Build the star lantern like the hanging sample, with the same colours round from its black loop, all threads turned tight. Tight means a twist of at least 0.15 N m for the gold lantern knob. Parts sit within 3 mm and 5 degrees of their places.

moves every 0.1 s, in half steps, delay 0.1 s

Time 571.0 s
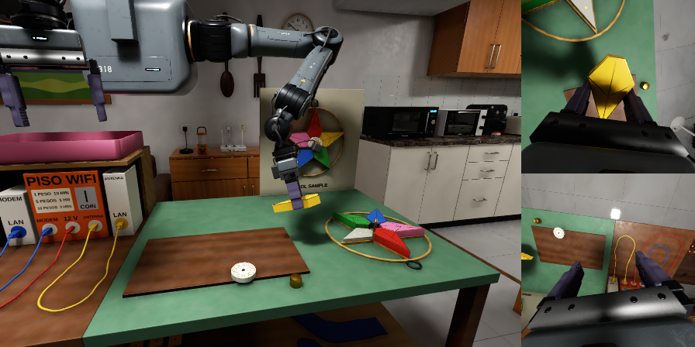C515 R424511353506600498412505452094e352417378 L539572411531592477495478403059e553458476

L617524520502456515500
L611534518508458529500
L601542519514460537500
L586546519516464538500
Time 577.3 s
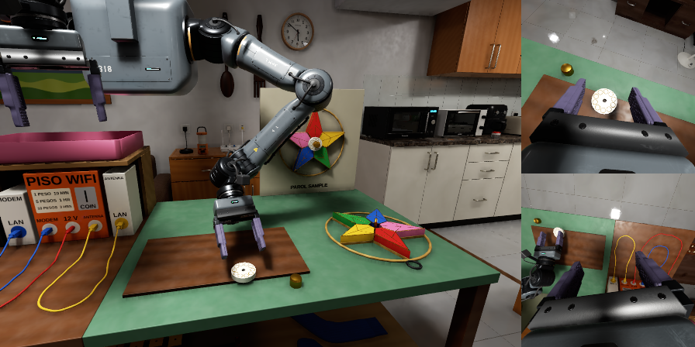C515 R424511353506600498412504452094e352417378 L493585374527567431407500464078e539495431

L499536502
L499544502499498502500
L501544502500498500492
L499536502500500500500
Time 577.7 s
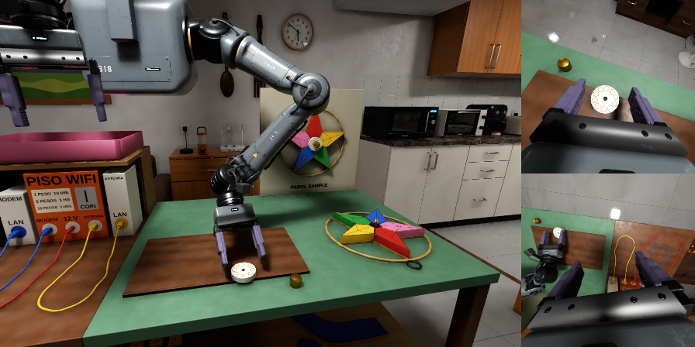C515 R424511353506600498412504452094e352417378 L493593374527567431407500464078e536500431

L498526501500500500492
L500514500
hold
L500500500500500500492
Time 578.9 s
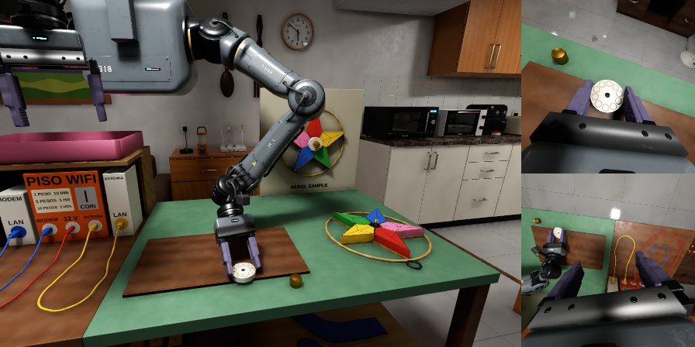C515 R424511353506600498412504452094e352417378 L493598374527567430407500464055e535502430

L502500501500500500492
hold
L500500500
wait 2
L500474500
L503448503
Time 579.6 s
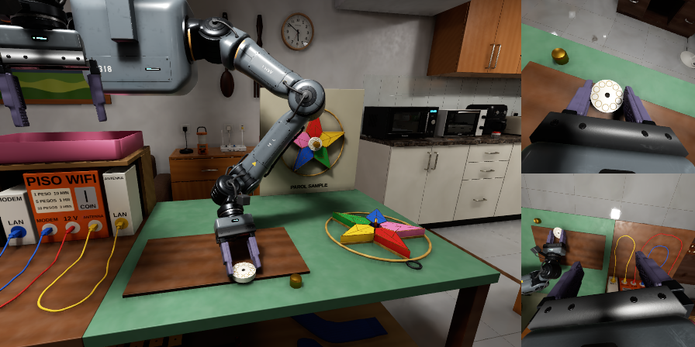C515 R424511353506600498412504452094e352417378 L493597374527567431407500464055e536501431

L528434512501496502500
L553432524503490503500
L582442539505482504500
L600454548506478502500
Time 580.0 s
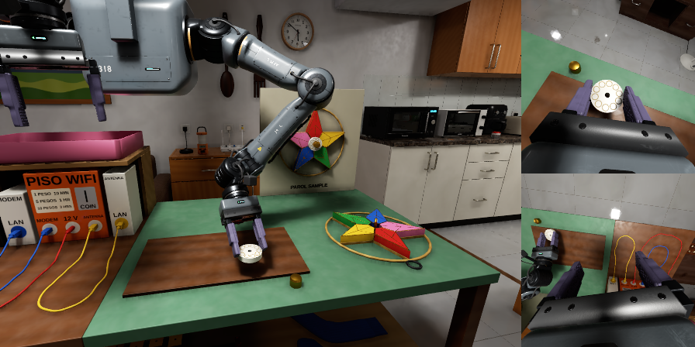C515 R424511353506600498412505452094e352417378 L504581380531569435410499456055e546488440

L613466556506474500500
L617474557505472497500
L617480557506472495500
L617484557506472493500
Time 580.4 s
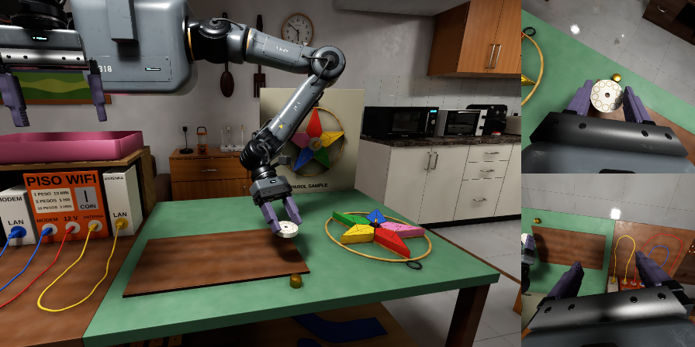C515 R424511353506600498412505452094e352417378 L529575393544571445421502439055e553472457

L618486560504472493500
L618490560504472493500
L618494560504472495500
L618498558501472496500e500464544
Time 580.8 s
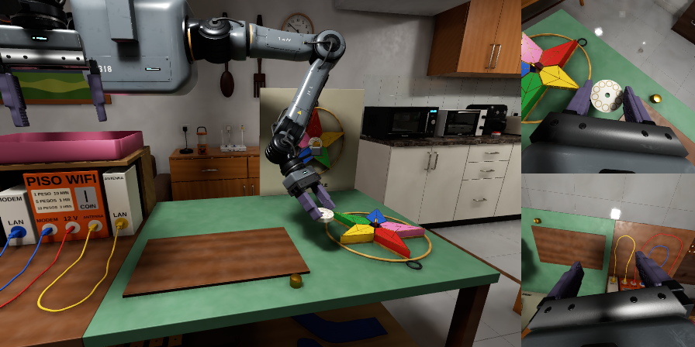C515 R424511353506600498412505452094e352417378 L555573406558570458436508424055e554460468

L616504559496474499500e497474539
L612506558494478500500e497478530
L609512555493480502500e497486518
L602518549491482502500
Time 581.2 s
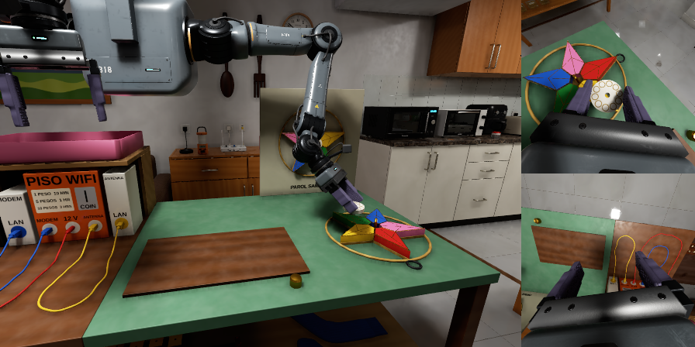C515 R424511353506600498412505452094e352417378 L580575419565569467450505413055e553455475

L583528543492484500500
L562532531494488500500
L533534516496494501500
L513532506498498499500
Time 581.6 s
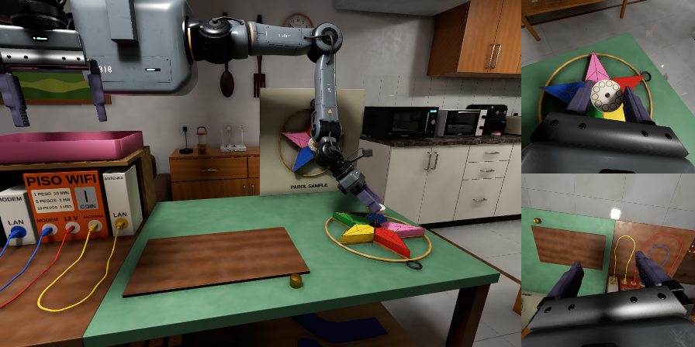C515 R424511353506600498412504452094e352417378 L594580427567567469458500409055e554459471

L502522501
L500510500
hold
hold
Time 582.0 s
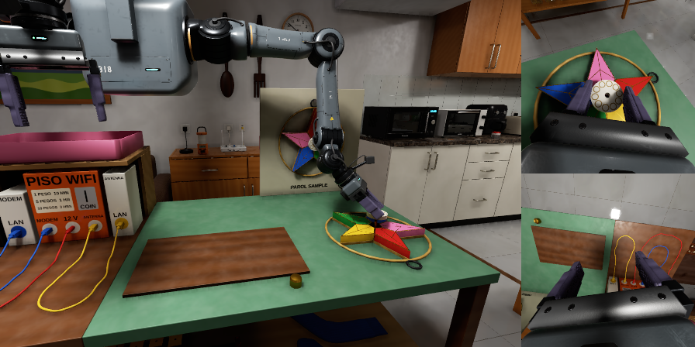C515 R424511353506600498412504452094e352417378 L595584427568567469459500409055e554461468

L498500499
hold
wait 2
L500504500
L501510498501498498500
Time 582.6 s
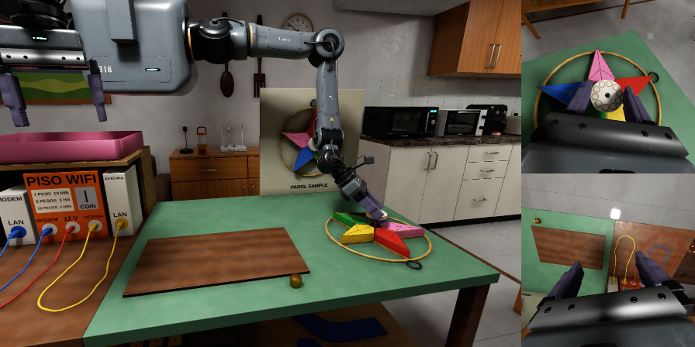C515 R424511353506600498412505452094e352417378 L595585427568567469459500409055e554461468

L500512500
L500510500
L500510500
L500510500
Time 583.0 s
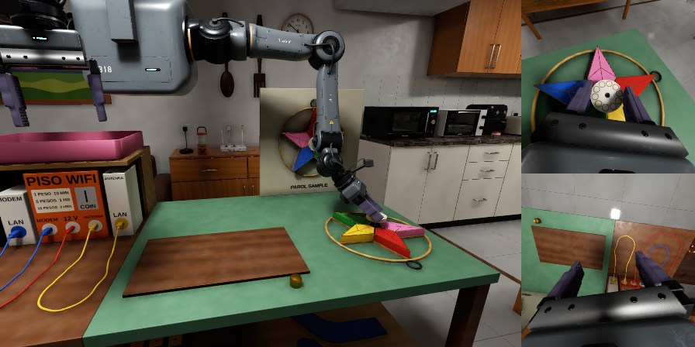C515 R424511353506600498412505452094e352417378 L595587427568566470459500409055e554464466

L500510500
L500512500
L500512500
L500512500
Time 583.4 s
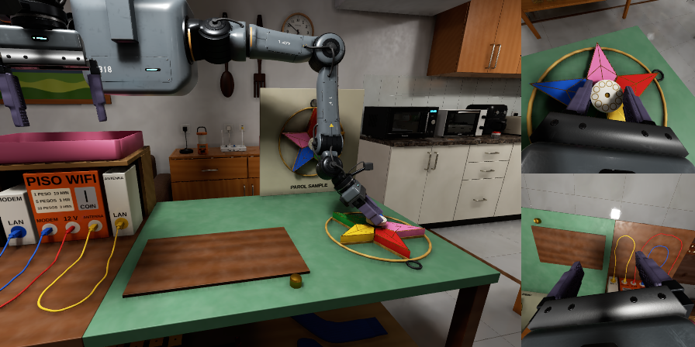C515 R424511353506600498412505452094e352417378 L595589427569566470459500409055e554465464

L500500500
hold
L500500500
hold
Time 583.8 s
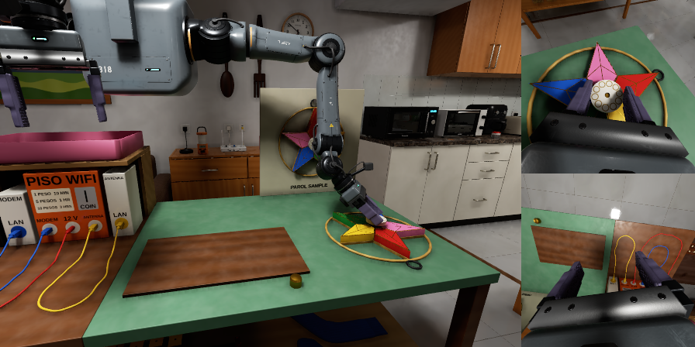C515 R424511353506600498412504452094e352417378 L595589427568566470459500409055e554465465

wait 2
L500498500
L500494500
L500494500
L501496502
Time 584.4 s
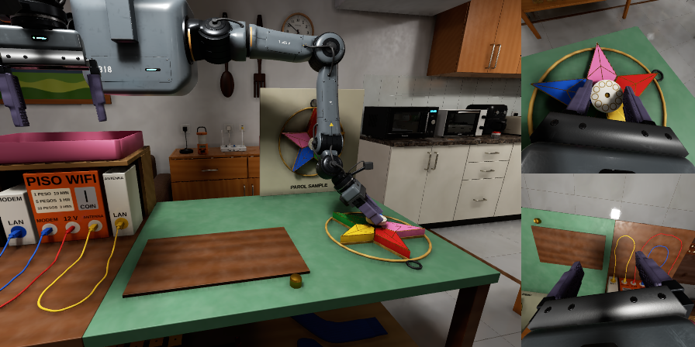C515 R424511353506600498412505452094e352417378 L595588427568566470459500409055e554465465

L499498502
L498500499
hold
L501500496
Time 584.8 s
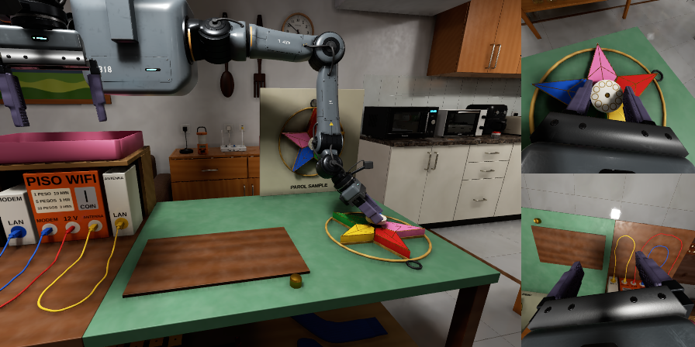C515 R424511353506600498412504452094e352417378 L595588427568566470459500409055e554464465

hold
L500502500
L499504502
L499508502
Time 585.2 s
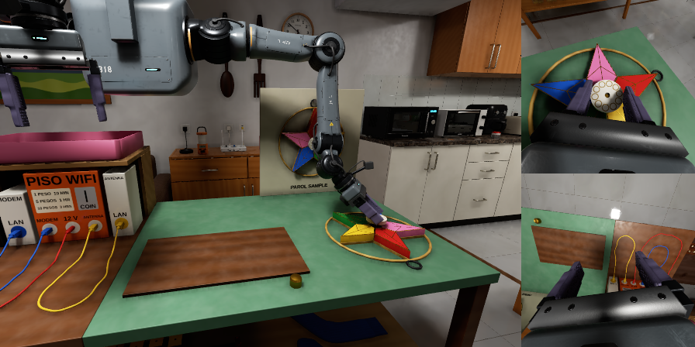C515 R424511353506600498412504452094e352417378 L595589427568566470459500409055e554465465

L500510500
L500510500
L500510500
L500510500
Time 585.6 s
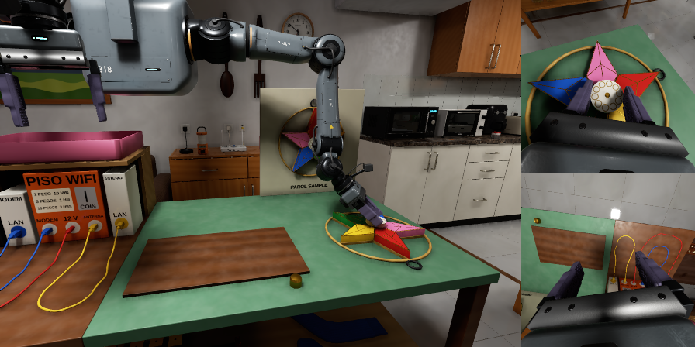C515 R424511353506600498412504452094e352417378 L595591427568566470459500409055e554467463

L500510500
L500506500
hold
hold
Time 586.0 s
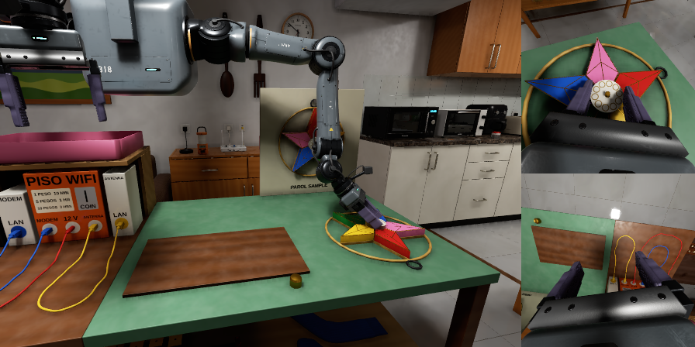C515 R424511353506600498412504452094e352417378 L595592427568566470459500409055e554468462

hold
L500500500500500500514
hold
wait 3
L500484500
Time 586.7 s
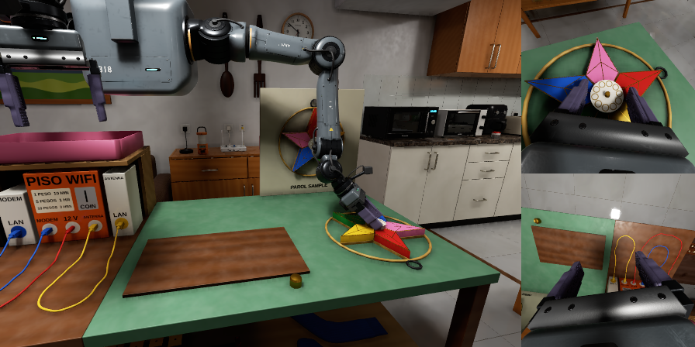C515 R424511353506600498412504452094e352417378 L595592427568566470459500409069e554468462

L498458499
L486440490493492508500
L467432471486478519500
L443438454475464528500
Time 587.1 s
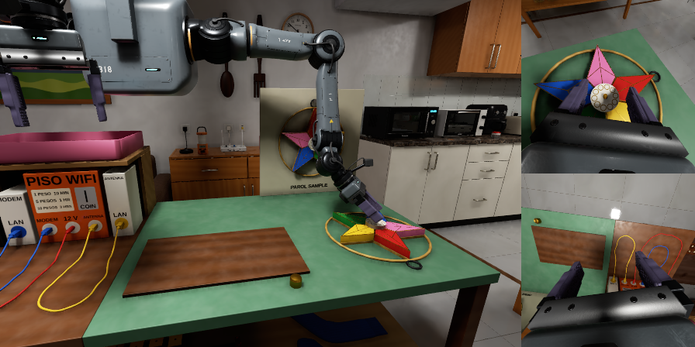C515 R424511353506600498412505452094e352417378 L592582425567568471464495407069e554458471

L426448439465454533479
L418460432459448534500
L417468430456446535500
L417478430454444536500
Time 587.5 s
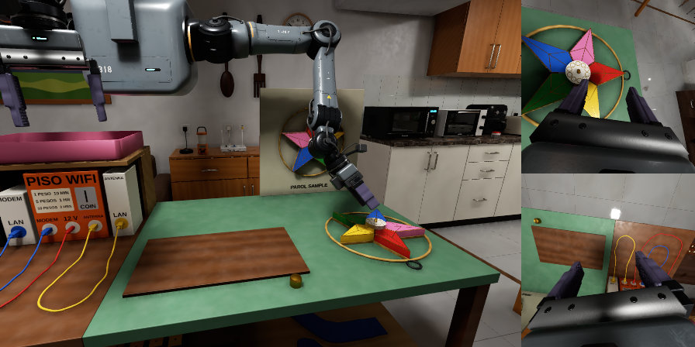C515 R424511353506600498412504452094e352417378 L574571410558577472509461408064e553455475

L417486430456444537500
L416496431459444540500
L416502431462444543500
L417508434470442545500
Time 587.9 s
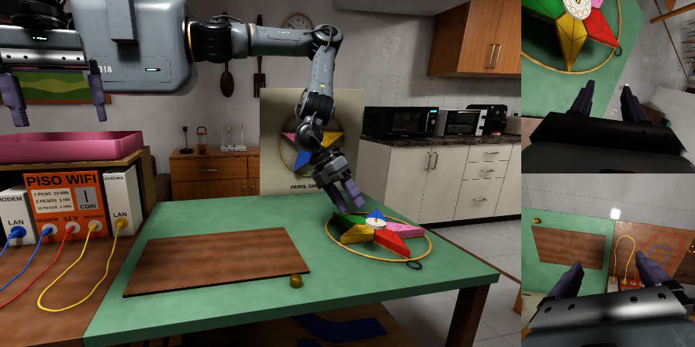C515 R424511353506600498412504452094e352417378 L556569394546583469557445439048e554459467

L417514436478440548500
L420520439488440549500
L423526444498440549500
L425530449509440548500e483522408
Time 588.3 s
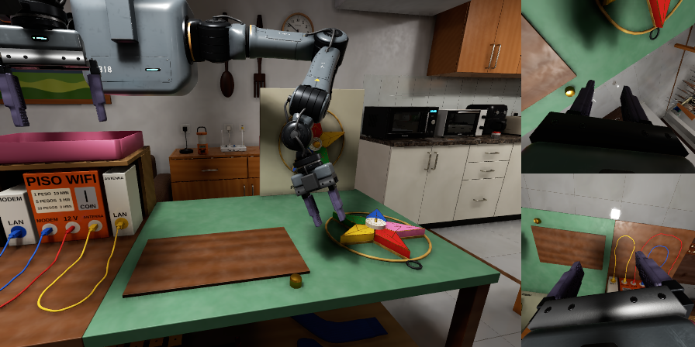C515 R424511353506600498412504452094e352417378 L538573380527593476592468479048e553466449

L428534456516442544500
L440538462521450535500
L452544473521462529500
L468542482515474519500
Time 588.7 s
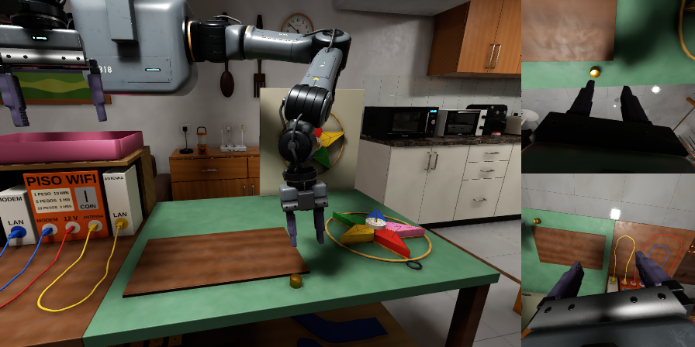C515 R424511353506600498412504452094e352417378 L525582371504600496599496513048e547472431

L486538492508488509500
L495528496503496503500
L500514500
L500504500
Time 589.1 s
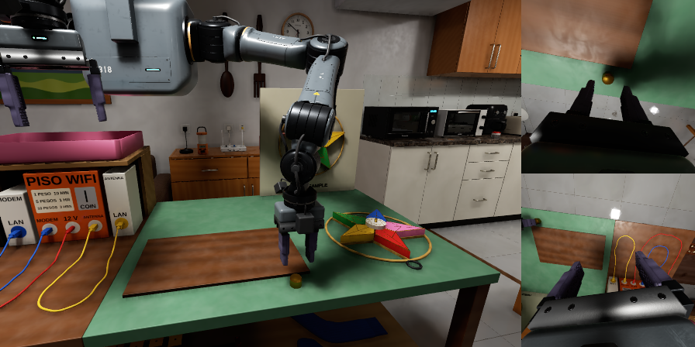C515 R424511353506600498412504452094e352417378 L522588370500600500598500519048e545475426

L502502501
hold
hold
L500504500
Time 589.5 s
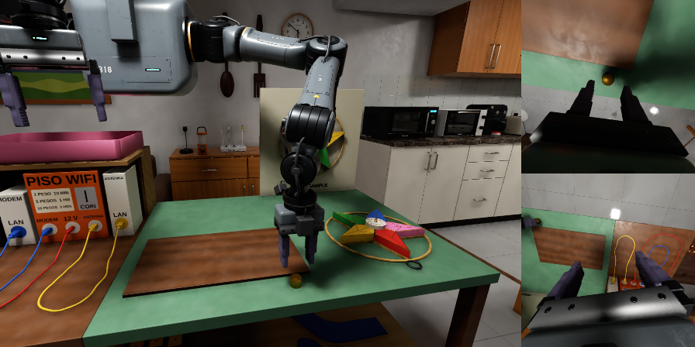C515 R424511353506600498412505452094e352417378 L523588370500600500598500519048e545475426

L500520500
L500536500
L500544500
L500546500500500500492
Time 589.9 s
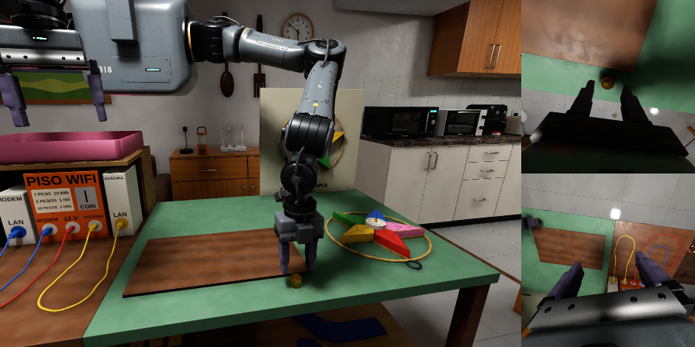C515 R424511353506600498412504452094e352417378 L523596370500600500598500519048e543479424

L500538500
L500526500498500499492
L500514500498500499492
L500504500500500500492
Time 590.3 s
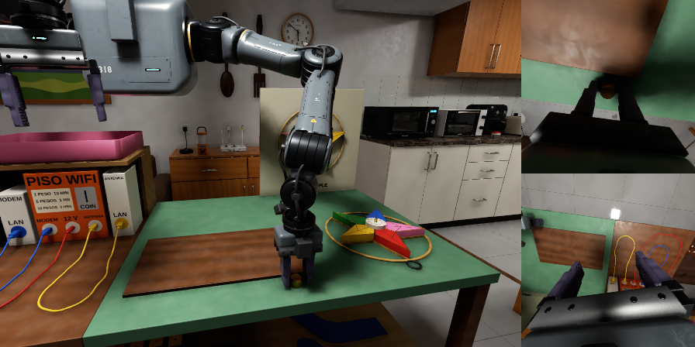C515 R424511353506600498412504452094e352417378 L523601370500600500598500519040e541482423

L500500500
L500500500500500500492
L499500502500500500492
hold
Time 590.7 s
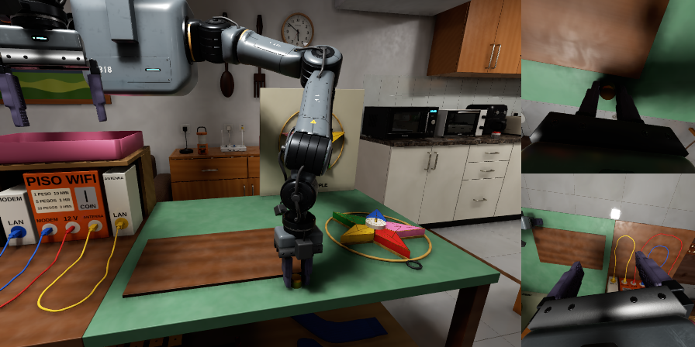C515 R424511353506600498412504452094e352417378 L523601370500600500598500519028e541482423

L500500500500500500492
hold
L500498500500500500492
hold
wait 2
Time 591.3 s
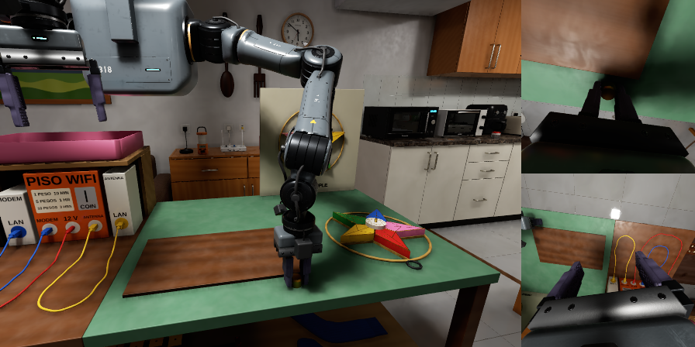C515 R424511353506600498412505452094e352417378 L523601370500600500598500519027e541482423

L501476498
L504452501498498499500
L522436511491492495500
L542432527482484491500e542450569
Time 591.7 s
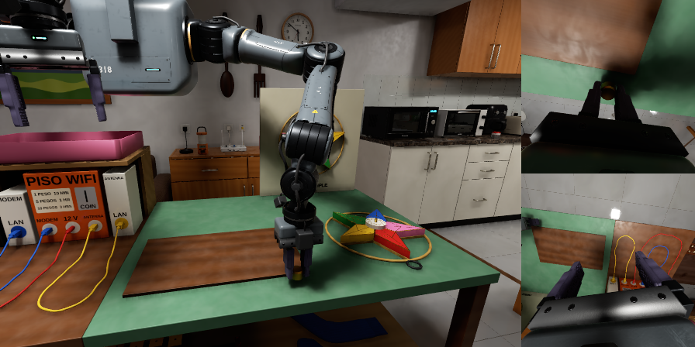C515 R424511353506600498412504452094e352417378 L524592371502600497598499522027e545477428

L567440543473472484500
L586450555467464478500
L595460566469460478500
L598468571474458482500
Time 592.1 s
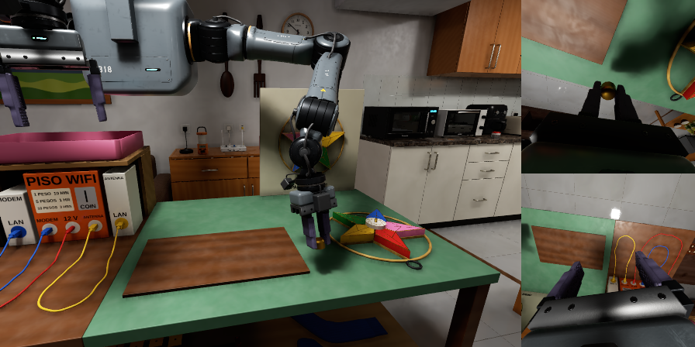C515 R424511353506600498412505452094e352417378 L545580385523594477586492550027e553467451

L598474571481458486500
L597480573488458492500
L598486577494458500500
L596492578500458508500
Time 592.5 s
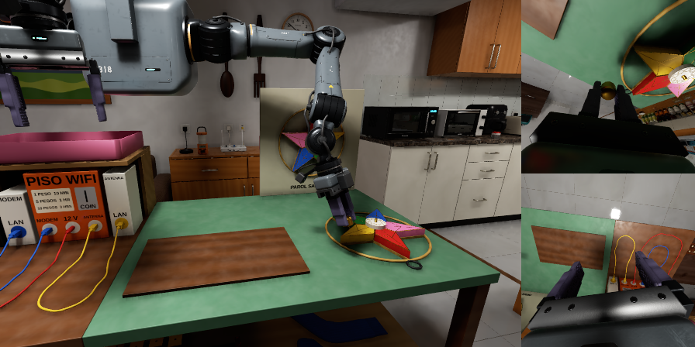C515 R424511353506600498412505452094e352417378 L566576402534592479565494576027e554458468

L593498580503456518500
L589502579507456525500
L584508577511460533500
L573514570512464537500
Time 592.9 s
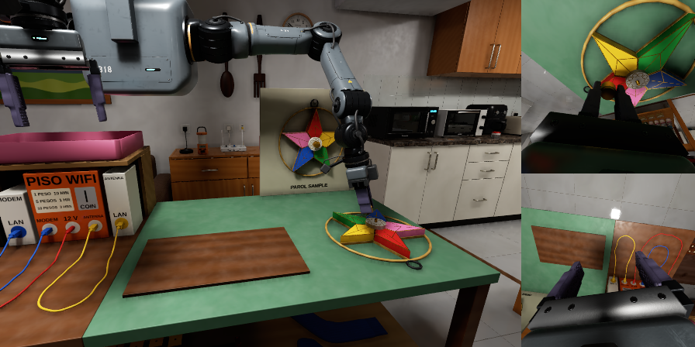C515 R424511353506600498412505452094e352417378 L585577420518598493538500592027e553455473

L556522556511470534500
L539530543508476529500
L522532523505486518500
L510528509
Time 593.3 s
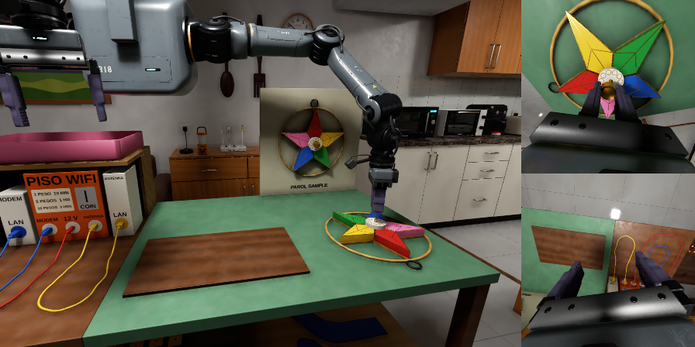C515 R424511353506600498412505452094e352417378 L592583428500600499524501597027e554460466

L502520501
L500510500
hold
L500500500
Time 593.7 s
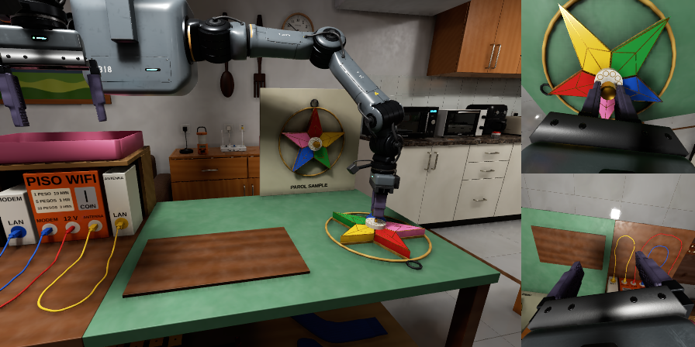C515 R424511353506600498412504452094e352417378 L593586428500600499524501597027e554461464

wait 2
L500506500502500501500
L500512500
L500514500
L501510502
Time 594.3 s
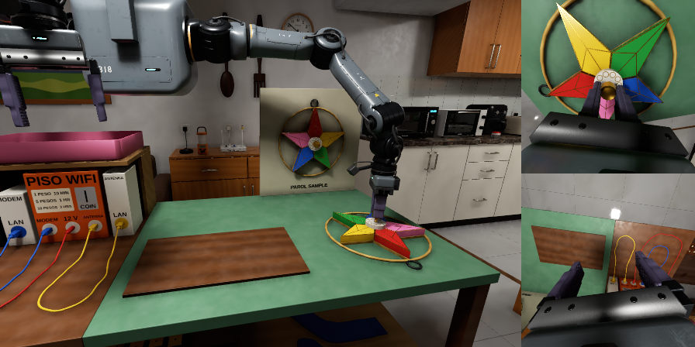C515 R424511353506600498412504452094e352417378 L592587428500600500524500597027e554463462

L500508500
L500510500
L501510498
L500508500
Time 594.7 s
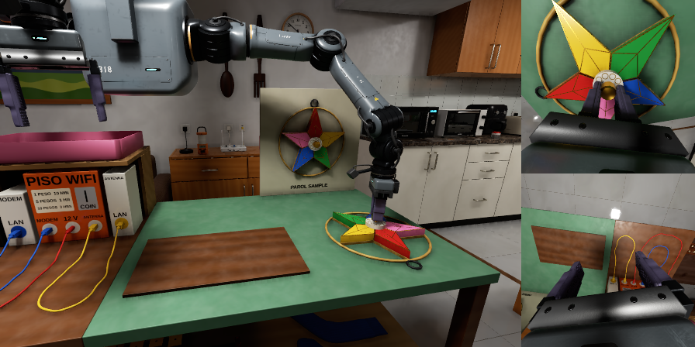C515 R424511353506600498412504452094e352417378 L593590428500600500524500597027e554464461

hold
hold
hold
L500504500500544500500
L500504500500590500500
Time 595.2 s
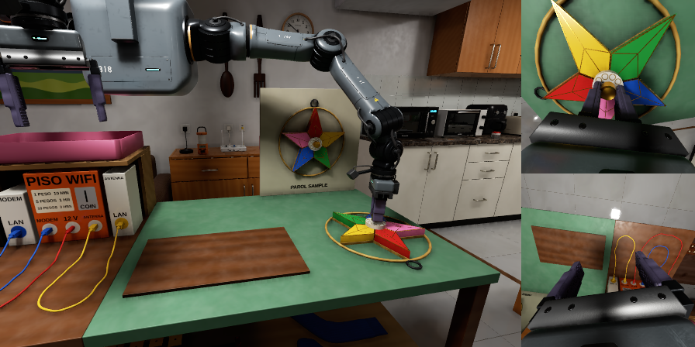C515 R424511353506600498412505452094e352417378 L593590428500600500528500596027e554464461

L500504500500606500500
L500504500500608500500
L500504500500610500500
L500504500500610500500
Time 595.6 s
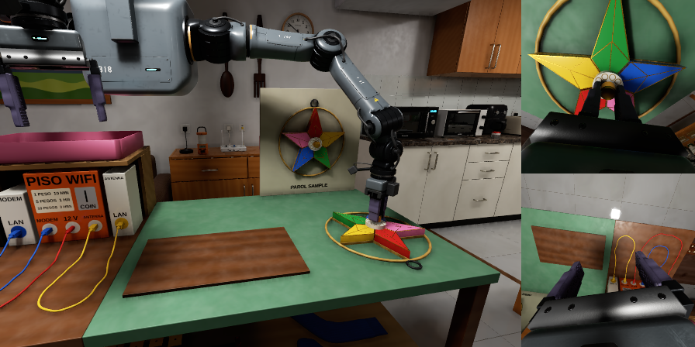C515 R424511353506600498412505452094e352417378 L593590428500600500593500537027e554464461

L500504500500608500500
L500504500500608500500
L500504500500610500500
L500504500500610500500
